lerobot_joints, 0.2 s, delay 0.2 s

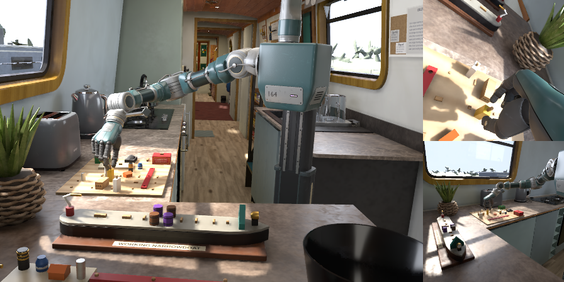R joints -8 71 0 100 81 -46 -17, 483 -401 65, 5 2 -100, 93 37 5, 14, tips 15 26 124, 15 67 125, 7 44 74, -10 40 66, -22 40 59. Torso joints 811. Base. Camera 1281 546 419, -80 -56 -21, -57 82 4
{"j1.pos": -8.2, "j2.pos": 71.2, "j3.pos": -0.1, "j4.pos": 100.0, "j5.pos": 80.7, "j6.pos": -46.3, "j7.pos": -16.6, "grip.pos": 15, "thumb_x.pos": 15.2, "thumb_y.pos": 26.4, "thumb_z.pos": 124.5, "index_x.pos": 15.3, "index_y.pos": 67.4, "index_z.pos": 125.2, "middle_x.pos": 6.7, "middle_y.pos": 43.8, "middle_z.pos": 74.3, "ring_x.pos": -10.1, "ring_y.pos": 40.2, "ring_z.pos": 65.7, "little_x.pos": -21.7, "little_y.pos": 39.5, "little_z.pos": 59.1, "t1.pos": 811.4, "forward.pos": 0.0, "left.pos": 0.0, "turn_left.pos": 0.0}

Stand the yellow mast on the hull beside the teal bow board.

{"j1.pos": -7.3, "j2.pos": 69.4, "j3.pos": -1.9, "j4.pos": 98.8, "j5.pos": 79.5, "j6.pos": -45.4, "j7.pos": -17.6, "grip.pos": 15, "thumb_x.pos": 15.4, "thumb_y.pos": 26.5, "thumb_z.pos": 124.5, "index_x.pos": 15.9, "index_y.pos": 66.5, "index_z.pos": 125.3, "middle_x.pos": 6.6, "middle_y.pos": 43.7, "middle_z.pos": 73.6, "ring_x.pos": -10.1, "ring_y.pos": 40.2, "ring_z.pos": 65.7, "little_x.pos": -21.0, "little_y.pos": 39.7, "little_z.pos": 58.6, "t1.pos": 811.4, "forward.pos": 0.0, "left.pos": 0.0, "turn_left.pos": 0.0}
